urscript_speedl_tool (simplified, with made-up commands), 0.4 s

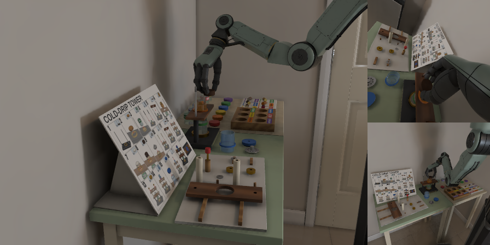R 96 306 1403, 1 100 -1, -70 0 -72, 37, tips 20 28 149, 31 83 150, 8 84 150, -13 52 67. Base. Camera 529, 0 30 95, 100 1 0

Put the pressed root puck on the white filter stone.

speedl(in_tool([-0.089, 0.021, 0.072, 0.01, -0.01, -0.01]), a=5)
rq_move(206)
set_thumb([0.000, 0.000, 0.000])
set_index([0.000, 0.000, 0.000])
set_middle([0.000, 0.000, 0.000])
set_ring([0.000, 0.000, 0.000])
set_base([0.000, 0.000, 0.000])
